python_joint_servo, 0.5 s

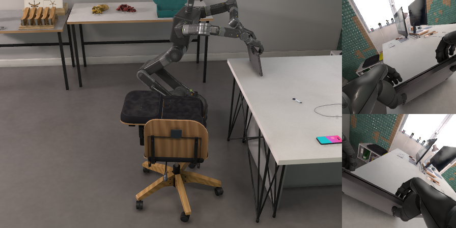R joints 126 40 -126 78 121 -30 4, 676 -202 943, 11 23 -97, 91 37 19, 27, tips 15 24 124, 21 65 126, 4 65 125, -12 66 122, -27 68 109. L joints 117 12 -103 94 54 -76 117, 603 -44 948, 29 -25 -92, -91 -36 -19, 33, tips 15 -20 124, 21 -68 125, 3 -69 125, -13 -69 121, -28 -70 110. Torso joints 185. Base. Camera 941 -3221 2197, -26 81 -53, 95 31 1
right.servo_j([2.202, 0.705, -2.193, 1.354, 2.104, -0.523, 0.071])
right.gripper.move(0.027)
right.move_thumb(0.015, 0.024, 0.124)
right.move_index(0.021, 0.065, 0.126)
right.move_middle(0.004, 0.065, 0.125)
right.move_ring(-0.012, 0.066, 0.122)
right.move_little(-0.027, 0.068, 0.109)
left.servo_j([2.040, 0.211, -1.795, 1.646, 0.944, -1.324, 2.039])
left.gripper.move(0.033)
left.move_thumb(0.015, -0.020, 0.124)
left.move_index(0.021, -0.068, 0.125)
left.move_middle(0.003, -0.069, 0.125)
left.move_ring(-0.013, -0.069, 0.121)
left.move_little(-0.028, -0.070, 0.110)
torso.move(0.185)
base.move(0.000, 0.000, 0.000)

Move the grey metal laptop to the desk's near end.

right.servo_j([2.230, 0.713, -2.182, 1.359, 2.104, -0.558, 0.078])
right.gripper.move(0.020)
right.move_thumb(0.015, 0.031, 0.124)
right.move_ring(-0.013, 0.066, 0.121)
left.servo_j([2.134, 0.206, -1.717, 1.635, 1.057, -1.388, 1.968])
left.gripper.move(0.028)
left.move_thumb(0.015, -0.025, 0.124)
left.move_ring(-0.013, -0.068, 0.121)
left.move_little(-0.027, -0.071, 0.110)
